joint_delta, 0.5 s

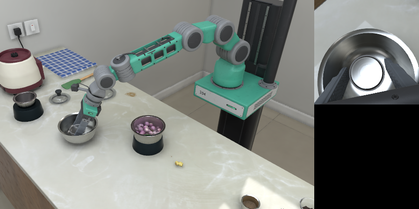R joints 14 45 33 34 11 40 9, 772 -234 894, 41 -26 -88, -54 -84 -1, 73. Torso joints 525. Camera 1229 637 1655, -60 -57 -56, -70 71 3

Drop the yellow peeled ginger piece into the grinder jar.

R488412488538511567479500
